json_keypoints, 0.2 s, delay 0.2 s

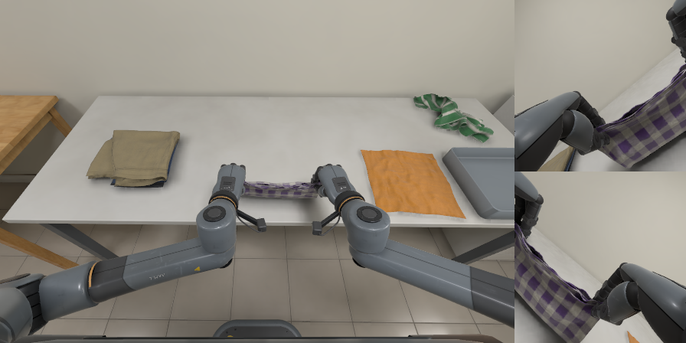R 496 -171 943, 52 8 -85, 84 12 52, 0, tips 16 35 125, 24 51 125, 6 52 126, -13 48 121. L 501 50 943, 52 -3 -85, -85 7 -53, 0, tips 17 -35 124, 24 -52 125, 6 -53 126, -13 -47 121. Base. Head 0 52. Camera 125 0 1464, 62 0 -78, 0 -100 0
{"right": {"points": [434.3, -180.1, 1045.7, 487.7, -171.8, 938.1, 504.6, -169.3, 948.6], "thumb": [16.2, 35.1, 124.7], "index": [23.8, 50.8, 125.0], "middle": [5.6, 52.1, 126.4], "ring": [-12.6, 47.8, 120.8]}, "left": {"points": [438.0, 53.4, 1044.6, 492.3, 50.9, 937.1, 509.6, 49.5, 947.9], "thumb": [17.1, -35.4, 124.2], "index": [23.9, -52.0, 125.3], "middle": [5.6, -52.6, 125.6], "ring": [-12.6, -47.5, 121.2]}, "base": [0.0, 0.0, 0.000], "head": [-0.001, 0.902]}

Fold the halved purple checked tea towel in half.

{"right": {"points": [503.9, -175.8, 1084.7, 530.9, -172.4, 967.4, 549.8, -169.9, 973.5], "thumb": [19.3, 58.7, 116.7], "index": [22.9, 38.8, 120.3], "middle": [5.6, 43.0, 121.8], "ring": [-12.7, 48.2, 121.1]}, "left": {"points": [509.8, 51.3, 1084.5, 536.6, 50.8, 967.1, 555.6, 49.4, 973.2], "thumb": [19.1, -57.3, 116.2], "index": [22.9, -37.6, 119.3], "middle": [5.6, -45.0, 121.8], "ring": [-13.1, -47.9, 121.0]}, "head": [-0.003, 0.902]}
